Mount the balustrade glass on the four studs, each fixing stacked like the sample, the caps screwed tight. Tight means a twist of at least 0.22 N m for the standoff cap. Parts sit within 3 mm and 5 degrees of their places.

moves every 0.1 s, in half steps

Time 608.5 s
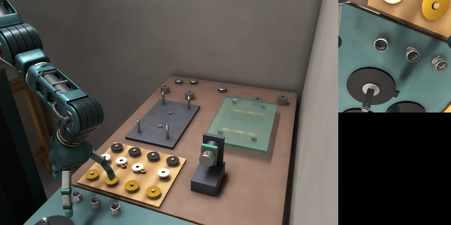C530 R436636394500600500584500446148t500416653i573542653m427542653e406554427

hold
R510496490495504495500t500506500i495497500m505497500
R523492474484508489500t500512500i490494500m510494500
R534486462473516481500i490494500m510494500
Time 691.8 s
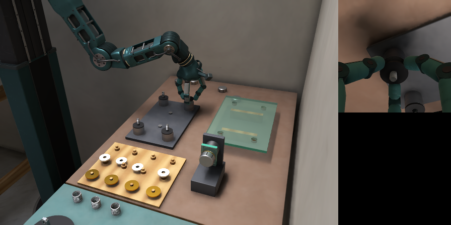C530 R514638514500600502403501475035t500476651i520511652m474515653e435597525

R504470476482482499500t500502499i498499499m503499499
R506486458471470501500t500503499
R510502447463460501500t500501500m506496498
R513508443459456500500m507496498
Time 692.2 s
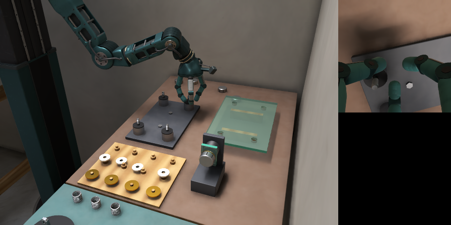C530 R515636504502598480412492452030t500478651i518511651m476514652e437595524

R510508447459454502500t500498501i503502501m503498500
R511504453460452505500t500497501i504502501m501500500
R512500457462450505500t500497501m499500501
R516498460462450505500t500497501
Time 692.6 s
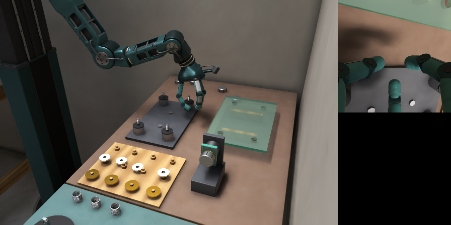C530 R518636493512588454435472429034t500475652i522512652m478513652e438595524

R519498463464450506500
R522498470466450508500i501501500
R523498476466448508500
R524496482468448508500
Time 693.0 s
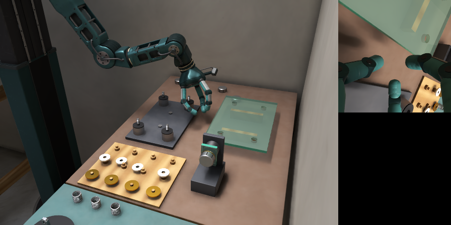C530 R523635486528575440468449420036t500474652i523513652m477513653e439594524

R523498486470448509500
R524498490470446509500
R523500494471446511500
R524504502473446511500
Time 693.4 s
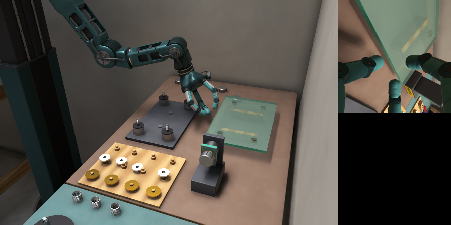C530 R529635484548565440504431428036t500474652i523513652m477513653e439594524

R523506506475444512500
R518510512477444514500
R515512515479446514500
R511516518481450513500
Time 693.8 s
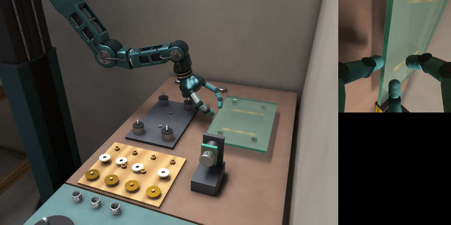C530 R534637487564561453538422450036t500474652i523513652m477513653e440594523

R509516518483454513500
R505516517488460512500
R501514516492468511500
R498514512494476509500
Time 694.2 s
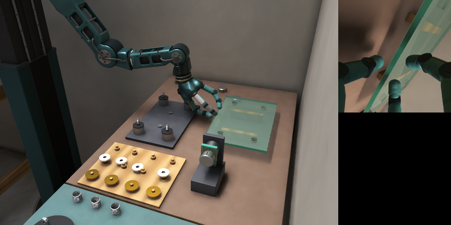C530 R534641491570564467556423470036t500474652i523513652m477513653e440593523

R498510510495482505500
R499504504497490504500
hold
R500500500
hold
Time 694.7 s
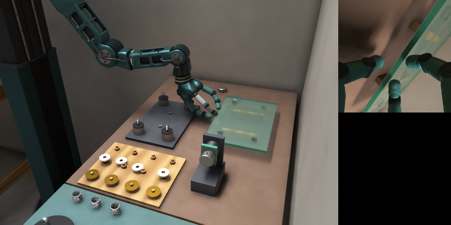C530 R534642492570565470560424475036t500474652i523513652m477513653e441593523

R504500499498500498500
R522502490496500489500
R543504479492500478500
R550504473487500469500
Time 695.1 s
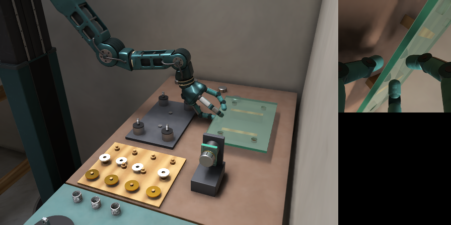C530 R541642489577555468550416479036t500474652i523513652m477513653e442592522

R548504470486500467500
R537502474489502473500
R528500479491502482500
R528500481494500487500
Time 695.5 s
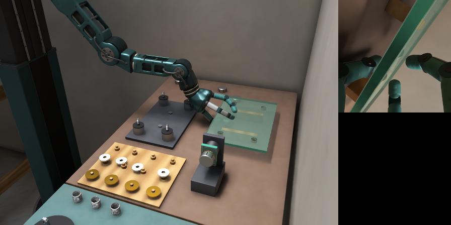C530 R549642484585537463535407486036t500474652i523513652m477513653e444591521

R527500485498500491500
R518500491499500496500
hold
hold
hold
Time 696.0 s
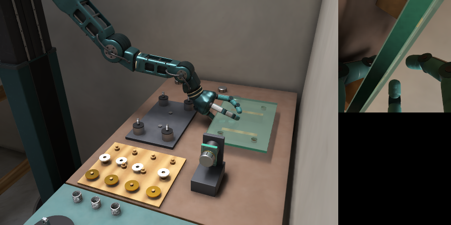C530 R552642482586534463532406487036t500474652i523513652m477513653e447588520

hold
Rt500499501
R500504500
hold
Rt500499500
Rt500498500
hold
Rt500503500i498499501m503498500
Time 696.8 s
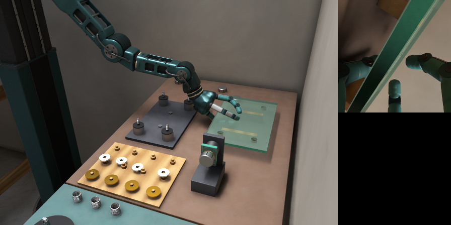C530 R552642482586535463532406486036t500474653i523513652m477513653e448587520

Rt500506500i497498501m505497500
Ri496498501
Rt500506500i495497500m505497500
Rt500506500i494497500m505497500
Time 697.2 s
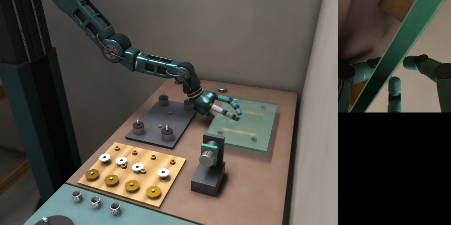C530 R552643482586535463532406487024t500481653i519511653m482510653e448587520

Rt500506500i494497500m505497500
Rt500506499i494497499m505497499
Rt500501499i494496499m506497499
Ri493496499m506496499
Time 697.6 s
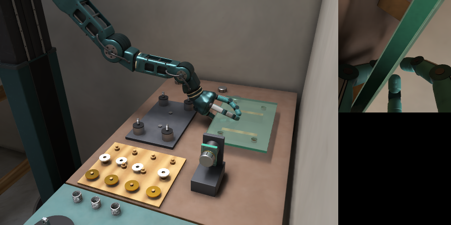C530 R552642482586534463531406487017t500482654i515508654m486508653e447587520

hold
Ri493496499m506496499
Ri493496498m506496499
Ri492495498m507496499
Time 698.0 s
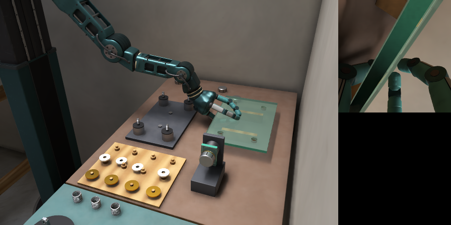C530 R552642482587534463531406487014t500481654i511507654m489506654e447588520

Rm507496499
Rt500508496i490494494m510494494
Rt500520490i476486482m524486482
Rt500531482i465480468m534480468
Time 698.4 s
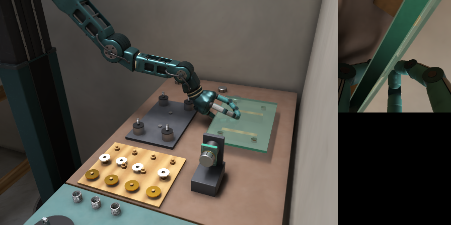C530 R553641482587533463530406487007t500480654i506504652m494504652e447588520

R498508500t500535478i464479465m535480465
R498508500500500502500i466480467m533481467
R498504500497500495500
R496500501494500487500
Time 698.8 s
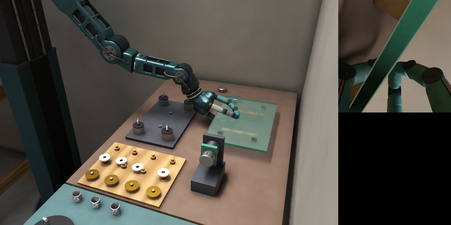C530 R552641482588528462526404489004t500480653i505503651m495503651e446589520

R496490501493500482500
R496480501492500478500m532481468
R498470502491500474500t500533479
R500464500489500473500
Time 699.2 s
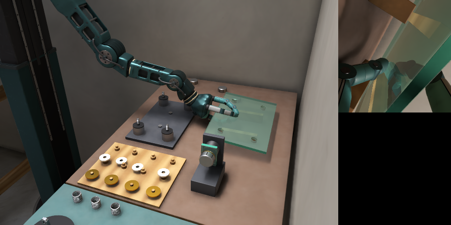C530 R552639482592511461510401496003t500483652i505503651m495503651e441593522

R500462500488500477500
R500458502492500480500
R500448502493500480500
R500438500493500482500
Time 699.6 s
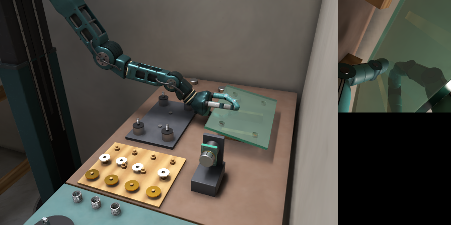C530 R552632482592498461498400501003t500483652i505503651m495503651e438595523

R498434500494500487500
R498436502
R498442502
R500452500
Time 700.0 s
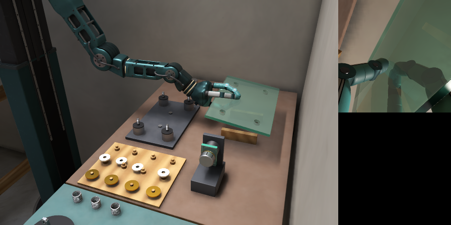C530 R552622482592495461496400502003t500483652i505503651m495503651e435597524

R498464500
R498474500
R496482501
R496486501
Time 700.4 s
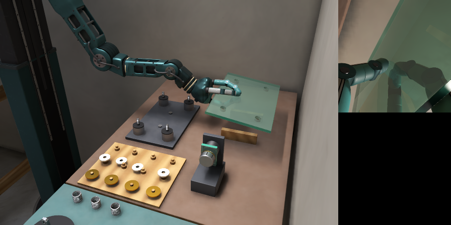C530 R552619482592495461496400502003t500483652i505503651m495503651e435597524

hold
hold
R498482502
R498476502
hold
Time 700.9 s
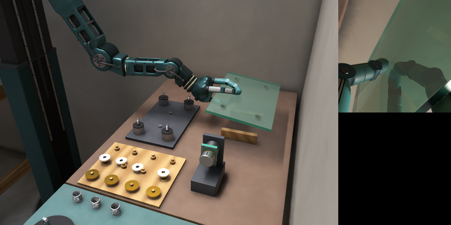C530 R552618482592495461495400502003t500483652i505503651m495503651e435597524

R496484501
hold
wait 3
R496486501
R493482503
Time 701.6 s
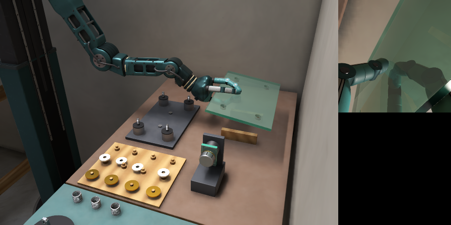C530 R552617482592495461496400502003t500483652i505503651m495503651e435597524

R493480503
hold
hold
R498486502497500493500
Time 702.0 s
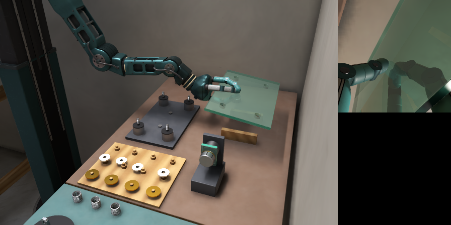C530 R552617482592495461496400502003t500483652i505503651m495503651e434597524

hold
R496488501
B493500500
B481500500
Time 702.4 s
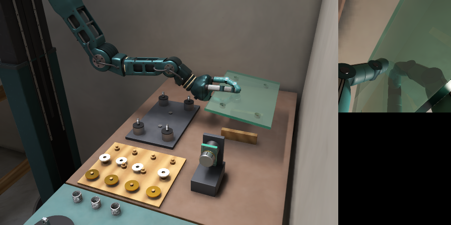C530 R551617482592495461495400502003t500483652i505503651m495503651e433597525

B467500500
B455500500
B446500500
B442500500
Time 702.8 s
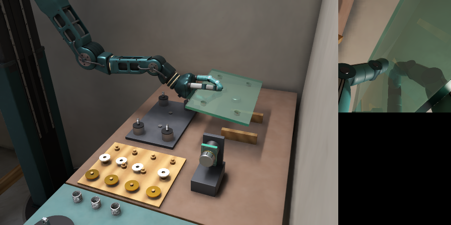C530 R534617489592494461495400502003t500483652i505503651m495503651e416597531

B441500500
B444500499
B451500499
B462500500
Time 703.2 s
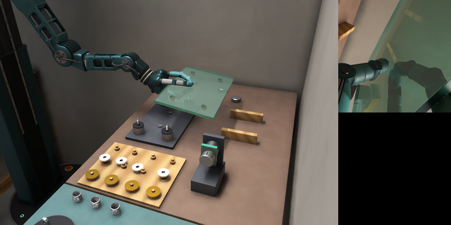C530 R510616498592494461495400502003t500483652i505503651m495503651e393597540

B475500500
B488500500
hold
hold
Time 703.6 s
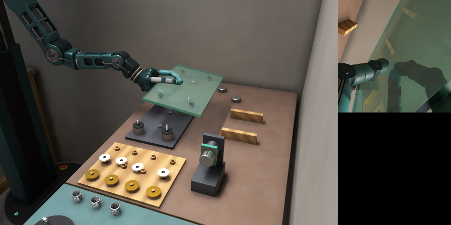C530 R503616501592494461495400502003t500483652i505503651m495503651e386597543

hold
R496486501497500493500
hold
hold
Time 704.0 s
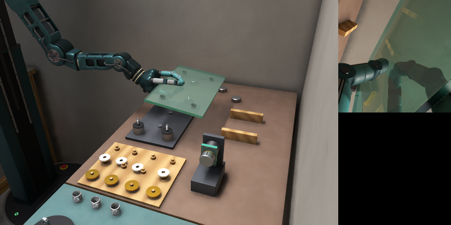C530 R504616500592494461494400503003t500483652i505503651m495503651e387597543

hold
hold
hold
R482492501499500496500
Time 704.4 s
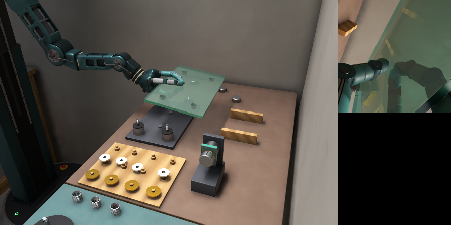C530 R504617500592494461494400503003t500483652i505503651m495503651e387597543

R465494500
R450498497498500498500i467481467
R442498495500502498500
R438504494500502498500
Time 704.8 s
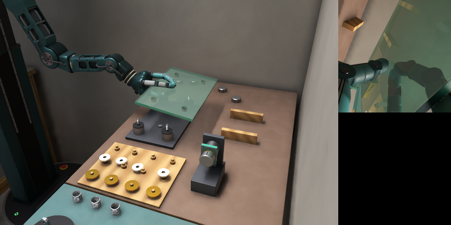C530 R495619500592496460496400501003t500483652i505503651m495503651e378601544

R438510494
R446514496498500498500
R458518498
R474516499
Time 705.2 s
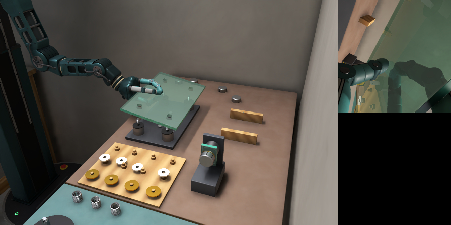C530 R484625499592498460498400501003t500483652i505503651m495503651e369604546

R486514499
R494512501
R496516501
R498514502
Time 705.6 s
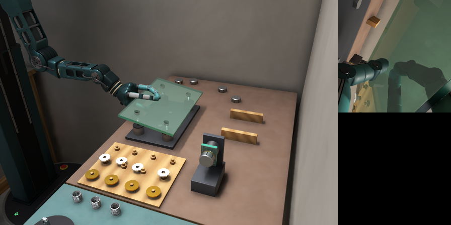C530 R482631498592498460498400501003t500483652i505503651m495503651e368605546

R498512502
R498508502
R498504502
hold
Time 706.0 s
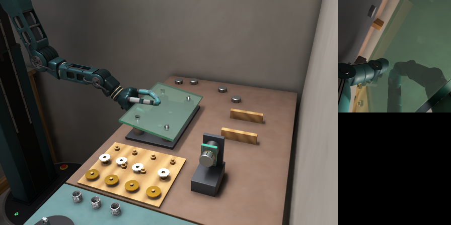C530 R482635498592498460498400501003t500483652i505503651m495503651e369605546

hold
hold
hold
R498488500
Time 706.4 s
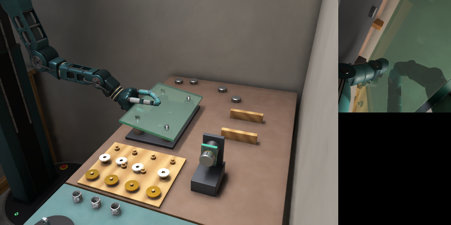C530 R482635498592498460498400501003t500483652i505503651m495503651e369605546

R500486498
R500490500500502500500
R498494500502502502500
R498496502503500505500
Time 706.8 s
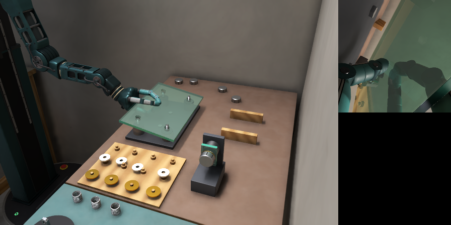C530 R483635498591500459500400500003t500483652i505503651m495503651e369604546

R498496502504500509500
R498496502506500513500
R498498502507500518500
R498498502507500518500
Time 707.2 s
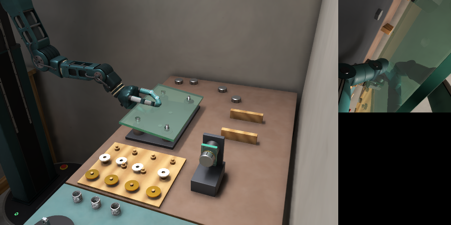C530 R483636498591512459511401495003t500483652i505503651m495503651e371604545

R498498502507500516500
hold
hold
hold
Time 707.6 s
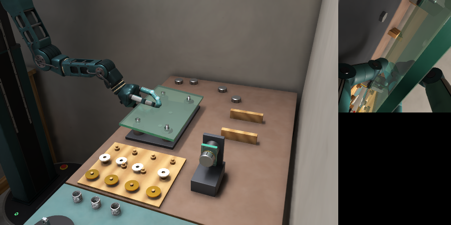C530 R483637498589520460518402492003t500482652i505503651m495503651e373603544

R498500500503500507500
R500502500504498511500
R500500500506498513500
R500500500506500513500
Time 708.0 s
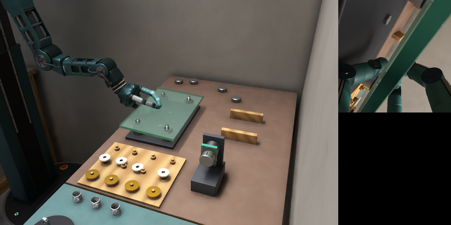C530 R483638498588526461524404489004t500481653i505503651m495503650e375602543

R500500498504502511500
R500500500502500509500
R500498500m532482469
R498498500502500502500i468481468
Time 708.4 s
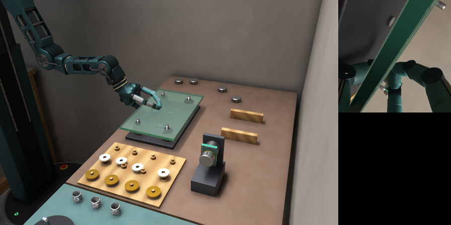C530 R483638498587531462529405488004t500480653i505503651m495503650e377602543

hold
hold
R500494500
R502488498
hold
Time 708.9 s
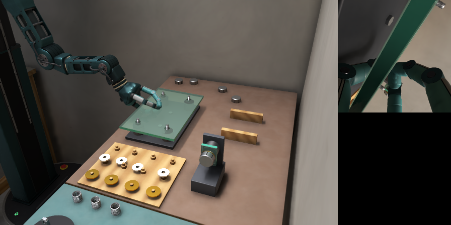C530 R483638498587532462529405487004t500480653i505503651m495503650e377602543

hold
hold
R498498500501500504500
hold
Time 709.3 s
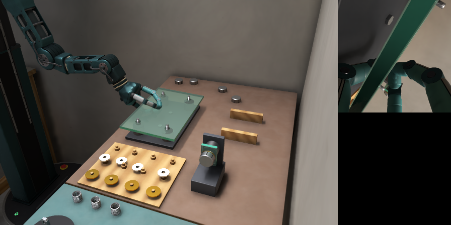C530 R483638498586533462530406487004t500480653i505503651m495503650e377601542

R498500500
hold
hold
hold
R500504500501500504500t500532481i471483473m529483474
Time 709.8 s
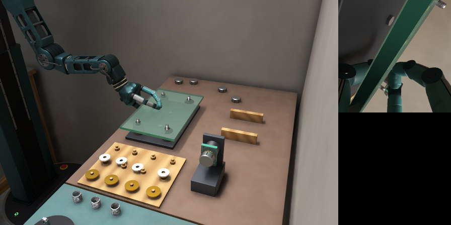C530 R483638498586533462530405487004t500480653i505503651m495503650e377601542

Rt500519490i486492488m513492489
Rt500504497i506504499m493504500
Rt500498499i514508502m486508502
Rt500498499
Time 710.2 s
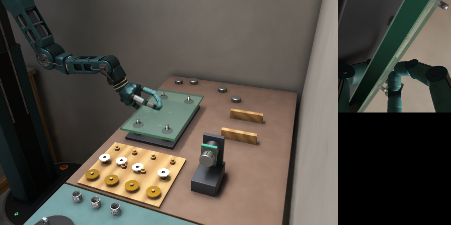C530 R483639497586533462531406487012t500479653i509505650m491505650e378601542

hold
Rt500500499
hold
hold
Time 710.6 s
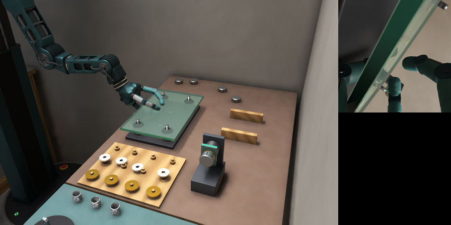C530 R483639498586534462531406486028t500476652i519511652m481511652e378601542

R498502502500498502500
R496502501t500501500
R494502501504500501500
R494502501
